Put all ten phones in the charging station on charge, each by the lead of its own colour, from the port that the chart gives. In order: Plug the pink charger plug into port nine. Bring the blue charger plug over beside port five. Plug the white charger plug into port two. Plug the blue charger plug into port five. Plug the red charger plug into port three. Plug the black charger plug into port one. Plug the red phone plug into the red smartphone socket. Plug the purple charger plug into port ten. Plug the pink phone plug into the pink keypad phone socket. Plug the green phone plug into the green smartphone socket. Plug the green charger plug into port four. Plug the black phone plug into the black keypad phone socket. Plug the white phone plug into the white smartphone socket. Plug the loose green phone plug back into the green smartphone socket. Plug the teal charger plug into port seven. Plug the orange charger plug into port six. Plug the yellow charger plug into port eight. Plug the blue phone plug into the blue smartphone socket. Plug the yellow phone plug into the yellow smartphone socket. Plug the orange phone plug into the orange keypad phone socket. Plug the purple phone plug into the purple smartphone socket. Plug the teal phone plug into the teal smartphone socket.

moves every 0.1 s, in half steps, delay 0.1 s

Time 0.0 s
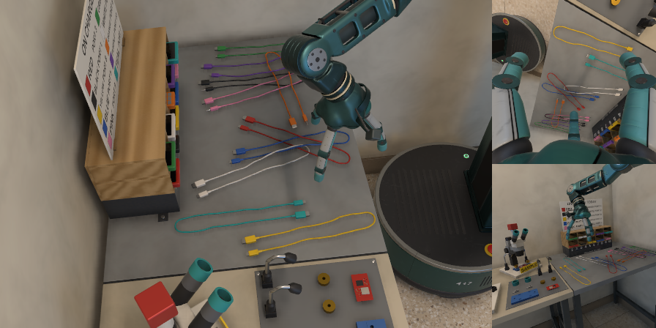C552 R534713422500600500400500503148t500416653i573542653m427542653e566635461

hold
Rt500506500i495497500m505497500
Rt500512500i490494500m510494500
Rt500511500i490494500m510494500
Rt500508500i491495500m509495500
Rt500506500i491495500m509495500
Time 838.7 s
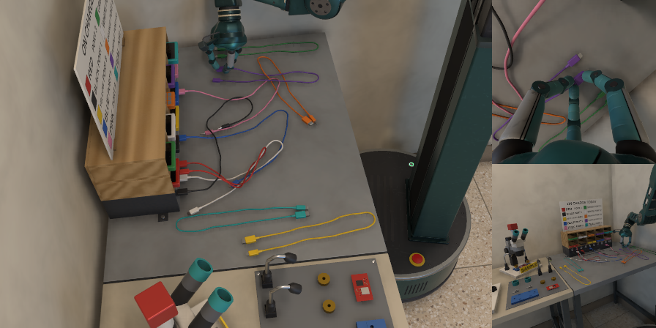C552 R469761538482598502476493597013t500491653i521512657m491505654e536700528

hold
R499480496502500507500
R498460491504498516500t500501499m503498498
R493452479507494533500t500501498m504497497
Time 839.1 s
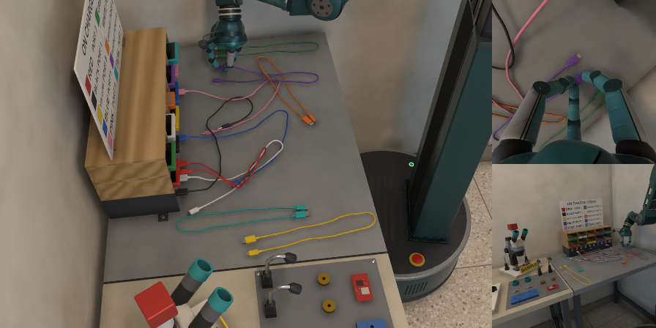C552 R469757538477597504476491597013t500491653i521512657m490506654e539702527

R488454468509490548500t500502497m505497496
R485454456509486557500t500503496m507496495
R481452451508484558500t500505497m509495495
R476452445507482558500t500506498
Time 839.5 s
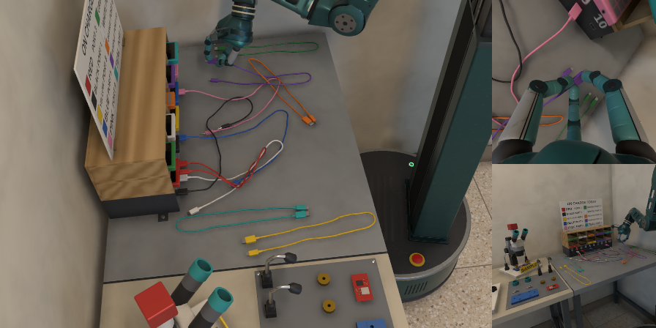C552 R465746529442581506474475593012t500490651i520512657m491505652e554709519

R471452442507480558500
R467452439505478557500
R464452438506480554500
R462456442506482545500
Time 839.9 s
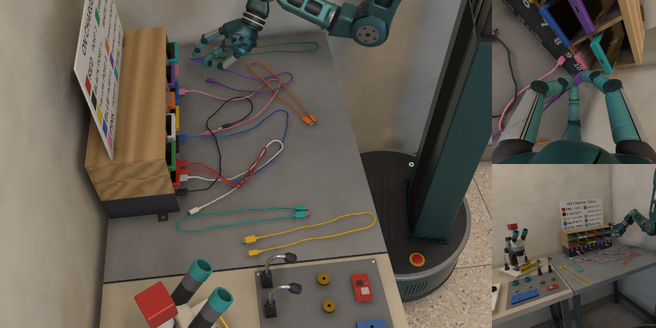C552 R457735516414551498474460588012t500491652i520512657m491505653e564712514

R460462451505484535500
R459476468502490521500
R461488483501494511500
R477496492
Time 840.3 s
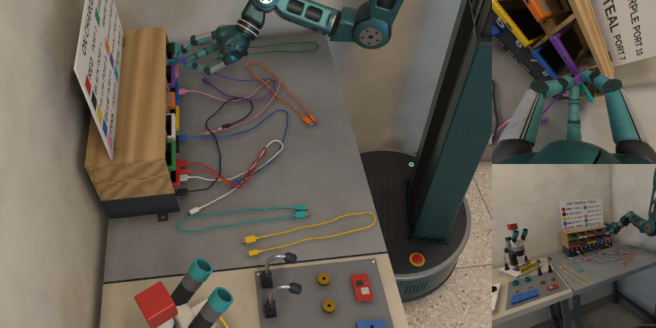C552 R449729509407535492475453585012t500491652i520512657m491505653e561712514

R492498498
hold
hold
R500500500
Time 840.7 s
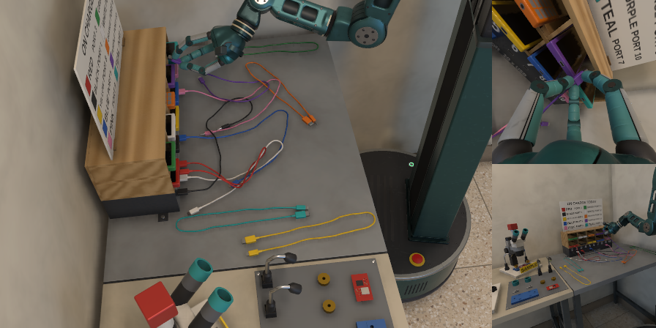C552 R448729508407535491474453584012t500491652i520512657m491505653e560711514

hold
hold
hold
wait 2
R502498484
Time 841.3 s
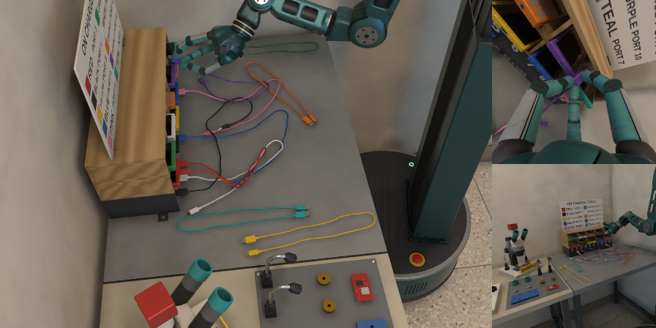C552 R448729508407535491474453584012t500491652i520512657m491505653e560711514

R502496471499500498500
R493496475
R484494489
R488490497
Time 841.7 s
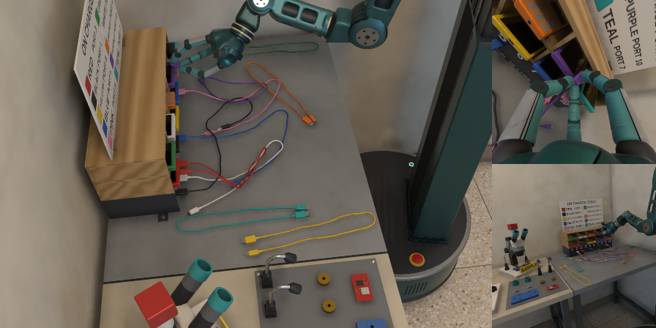C552 R446728504407536491474454585012t500491652i520512657m491505653e559711513

R498486499
R506482502
R508482502
R508482500t500501500m503499499
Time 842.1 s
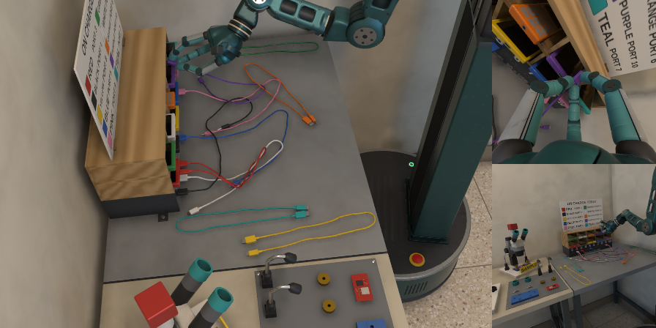C552 R447725504407536491474454585009t500491652i516509656m491505653e559711513

R506482500t500502501m504498499
R504484501t500504501m506497499
R504486501t500505500m507496498
R502488501t500506498m509495496
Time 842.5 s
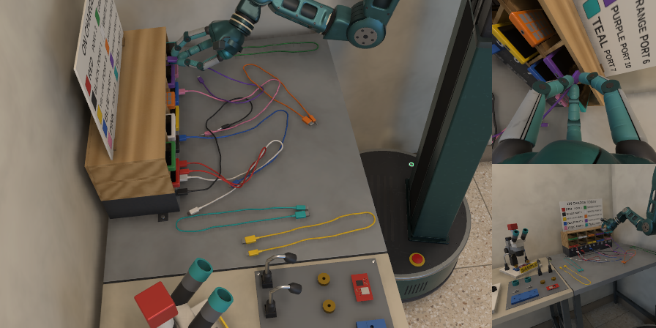C552 R448721504407536491474454585009t500491655i516509655m491505655e559711513

R500492500t500507495
hold
hold
hold
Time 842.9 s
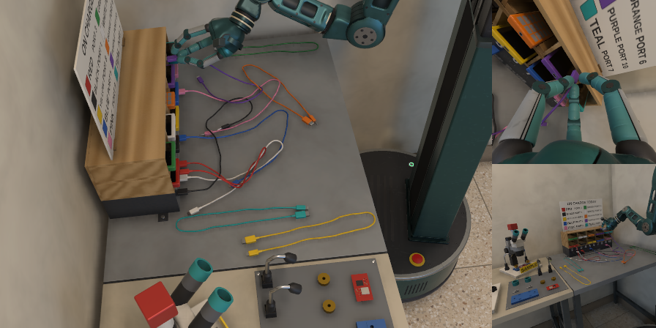C552 R448720504407536491474454585008t500491653i516509655m491505654e559711513

hold
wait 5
Rt500501499i492495497m501499498
Rt500502498m500500498
hold
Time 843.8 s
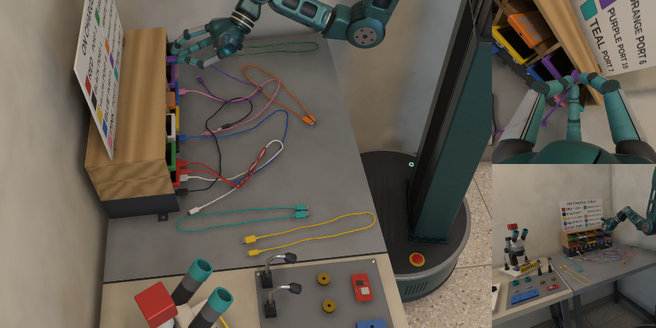C552 R448720504407536491474454585006t500490653i512507654m490506654e559711513

Rt500504497i497498499m503498497
Rt500505498m507496496
Rm509495496
hold
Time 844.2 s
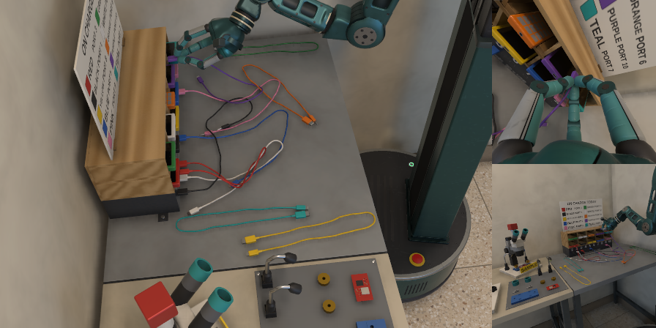C552 R448720504407536491474454585003t500491652i508505653m490506653e559711513

hold
hold
R504502499
R508504500
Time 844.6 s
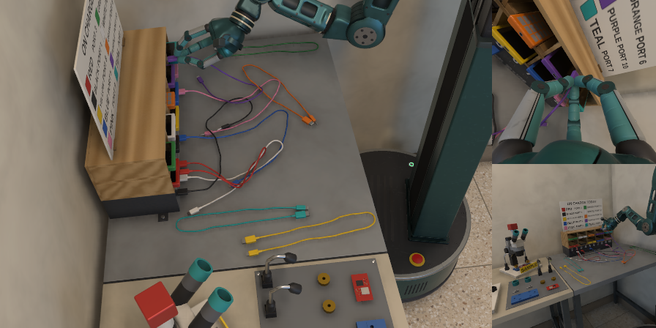C552 R448720504407536491474454585003t500491652i508505653m491505653e559711513

hold
hold
hold
R517508521501502502500
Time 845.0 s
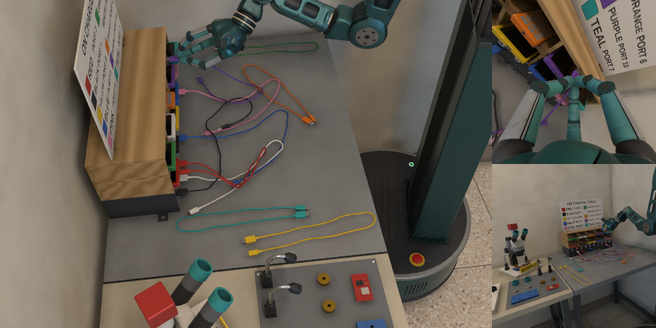C552 R449721504407536491474454585003t500491652i508505653m491505653e560711513

R529516544501504504500
R523520567502506507500
R507522579504508509500
R495540576504508509500
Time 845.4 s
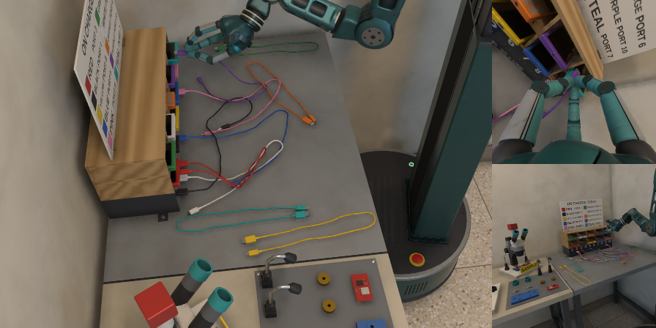C552 R453724517405532495479451585003t500491652i508505653m491505653e565712514

R493562562504504507500
R495578540503498505500
R498586520500494500500
R500592508499494498500t500501500m502499499
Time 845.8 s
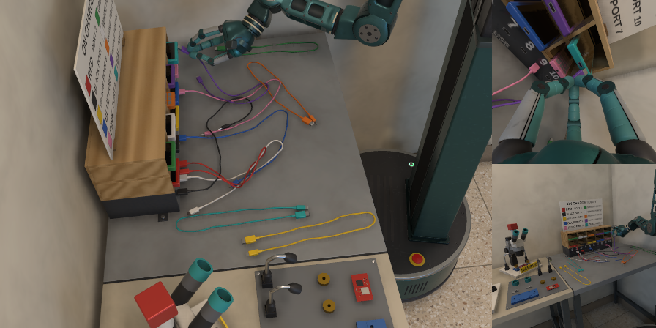C552 R452740526404528495480450584000t500493652i508505653m494504652e564712517

R499590502497494495500t500499501m499501501
R494582500496496493500
R490566499496498493500
R494538498
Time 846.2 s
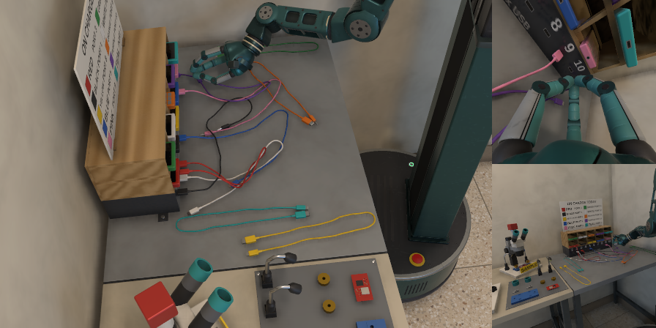C552 R450758526406532491476453585002t500491653i508505653m492505653e558710520

R498514499501500496500
hold
hold
hold
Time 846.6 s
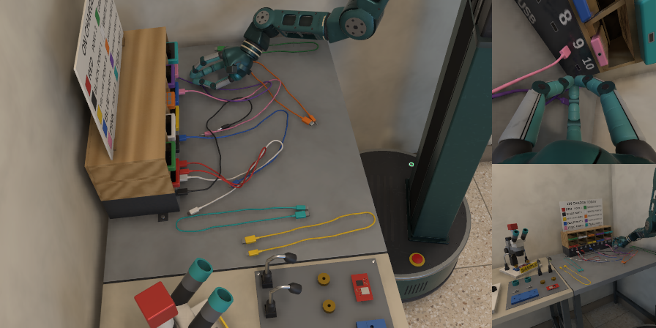C552 R450759526406533491475453585002t500491653i508505653m492505653e557710520

hold
hold
hold
hold
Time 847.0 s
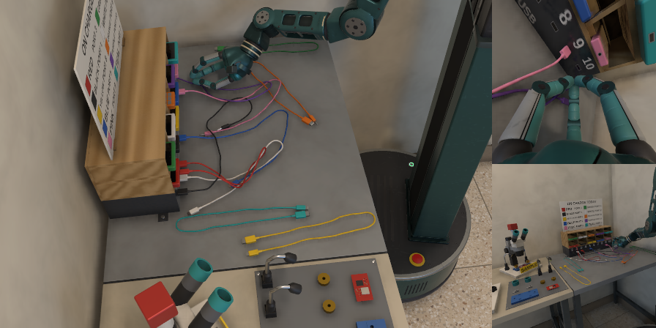C552 R450759526406533491475453585002t500491653i508505653m492505653e557710520

hold
hold
hold
hold
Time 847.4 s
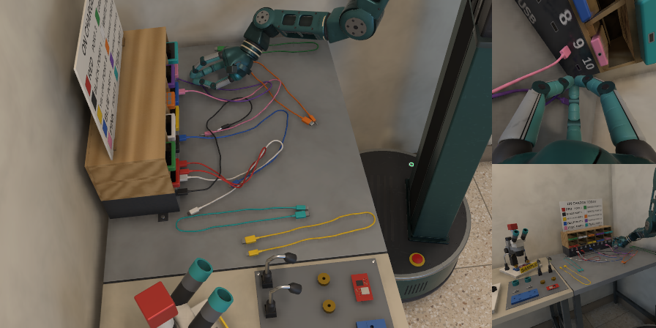C552 R450759526406533491475453585002t500491653i508505653m492505653e557710520

hold
hold
hold
hold
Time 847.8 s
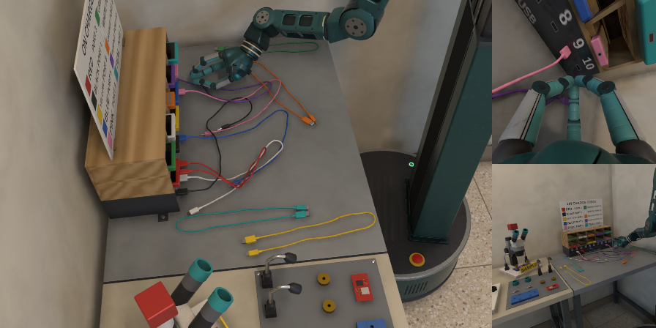C552 R450759526406533491475453585002t500491653i508505653m492505653e557710520

hold
hold
hold
R515480500509494505500t500497499i502501499m498501499
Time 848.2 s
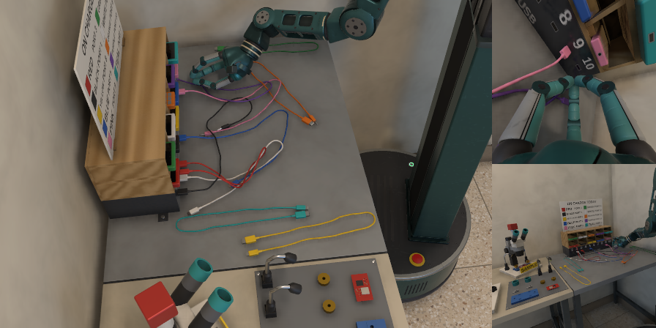C552 R450759526406533491475453585002t500491653i508505653m492505653e557710520

R529464500521488508500t500491499i507504499m493504499
R539466501537480510500t500489500i509505500m490506500
R541478501551472512500
R539488501559468512500
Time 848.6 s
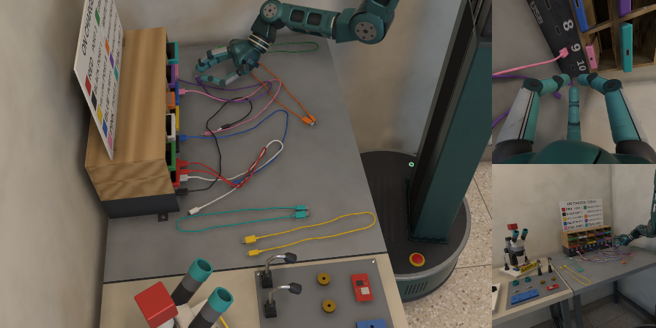C552 R459752526406529484468428561022t500480653i516509653m483510653e565712517

R535492500559466511500i502501500
R532494499559464506500
R531494500557462504500
R531496500556460501500
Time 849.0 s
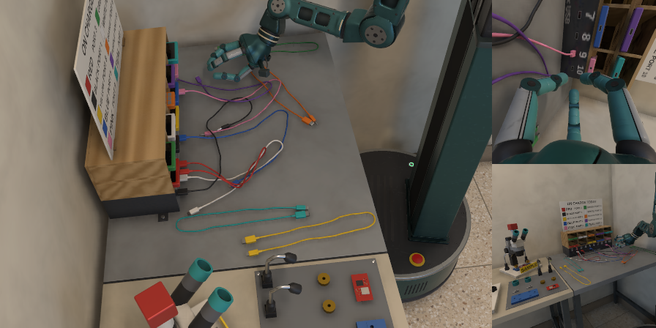C552 R465751526409533473461410521024t500480653i517510652m482510653e569713515

R529496500556460499500
R527494499557460497500
R528494497555458495500
R526496497554458492500
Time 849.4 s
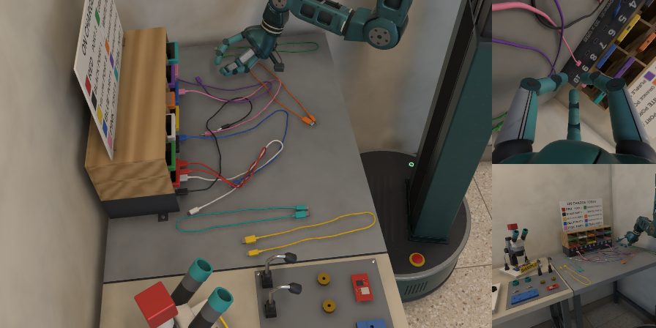C552 R472750526420548463461412471024t500480653i517510652m482510653e571713514

R525496499553458490500
R525496499551458487500
R525496499552456486500
R526496497551456481500
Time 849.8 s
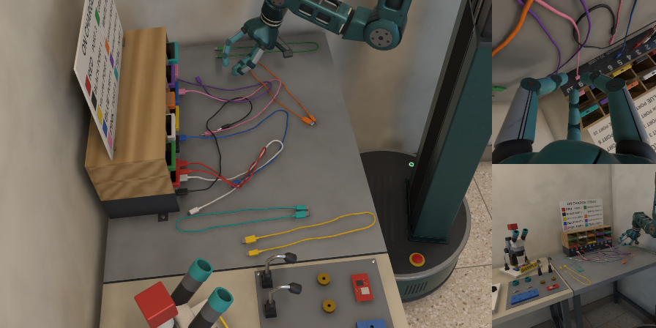C552 R478750525437568463471435430024t500480653i517510652m482510653e570713513

R526496497550456479500
R526496495548456476500
R528496496547458474500
R530496496546458471500
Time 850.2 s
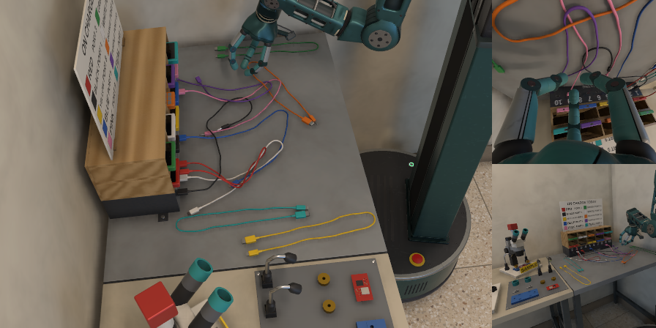C552 R486750525465591477492473404024t500480653i517510652m482510653e567713512

R531498494543460466500
R531500494542460462500
R533500495542462460500
R535502493542464456500
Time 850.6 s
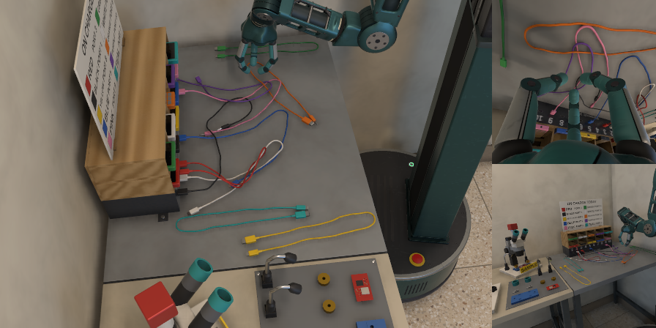C552 R493750525495600502518503402024t500480653i518510652m482510653e563712510

R538504492538468455500
R539512494530476461500
R534520497523484469500
R521516498511490482500
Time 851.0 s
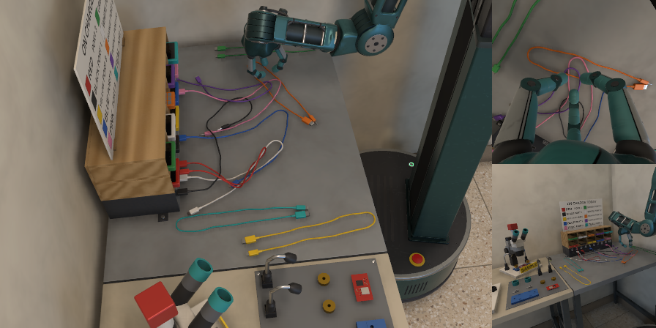C552 R501752524518596523535515407024t500480653i518510652m482510653e561711507

R507506498504496495500
hold
hold
hold
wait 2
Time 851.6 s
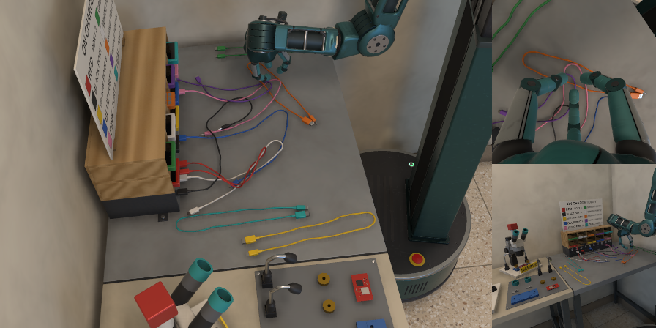C552 R502753524520595524537516408024t500480653i518510652m482510653e561711506

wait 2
R465504505
R431508510
R414510511
R414512511498500499500
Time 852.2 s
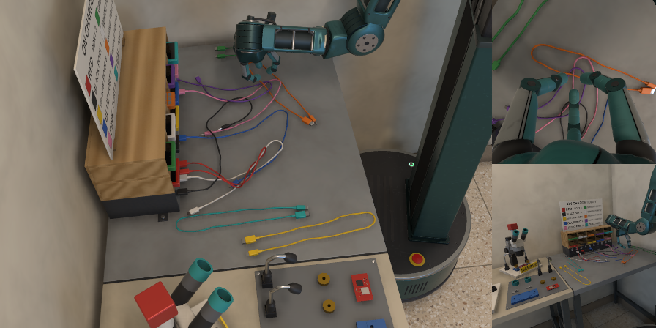C552 R490754526520595525537516408024t500480653i518510652m482510653e550708505

R416510512
R418510512
R416510512
R421510509
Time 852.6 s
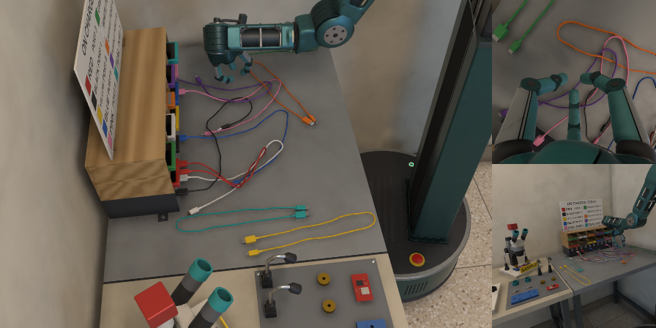C552 R472757528521595524537515408024t500480653i518510652m482510653e532700505

R451506505
R483502501
hold
hold
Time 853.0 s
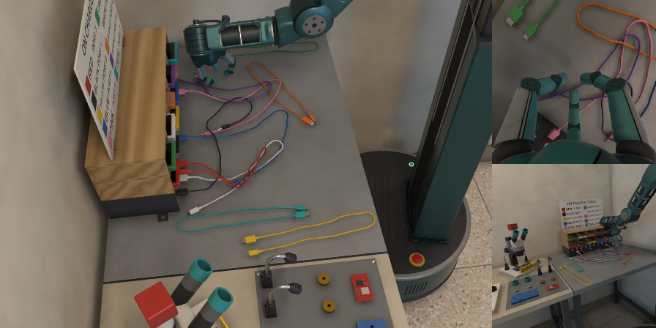C552 R466757529520595524536515408024t500480653i518510652m482510653e526695505

hold
hold
hold
hold
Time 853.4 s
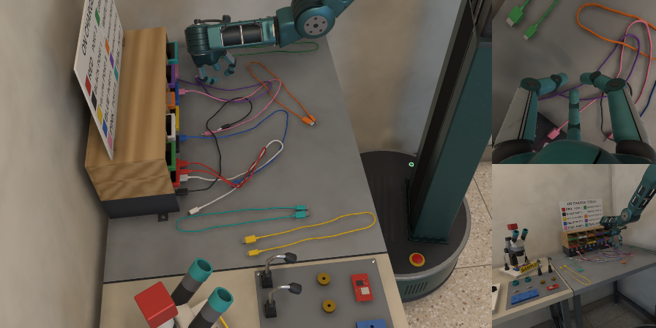C552 R466757529520595524537515408024t500480653i518510652m482510653e526695505

hold
hold
hold
R500518500
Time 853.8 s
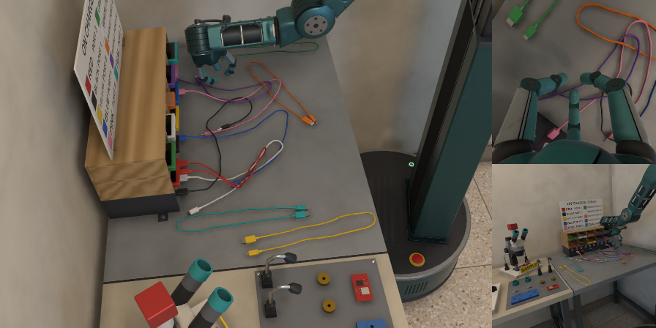C552 R466757529520595524537515408024t500480653i518510652m482510653e526695505

R500534500
R500530500
R500518500
R500514500
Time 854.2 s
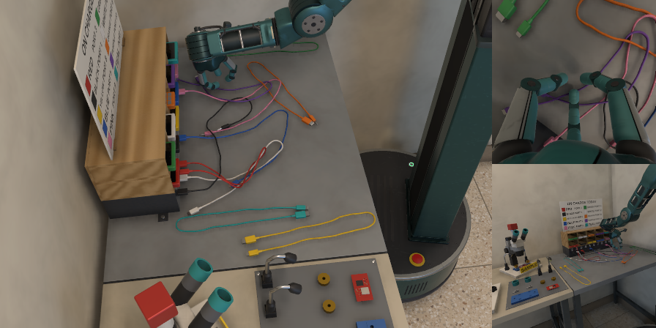C552 R466763529520595524537515408024t500480653i518510652m482510653e525694505

R500514500
hold
hold
hold
hold
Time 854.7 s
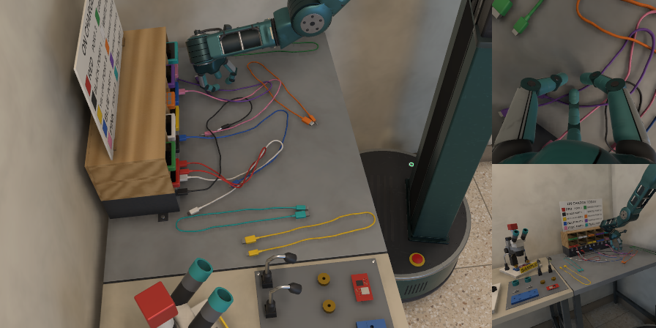C552 R466765529520595524537515408024t500480653i518510652m483510652e524694505

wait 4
R506502500
R515502500
R527502501
R537502502
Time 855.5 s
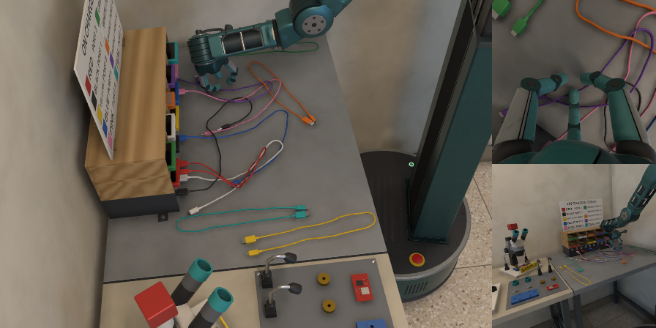C552 R469765529520595524536515408024t500480653i518510652m483510652e528696505

R541502501
R543502502
R543502504m499501501
R541502503
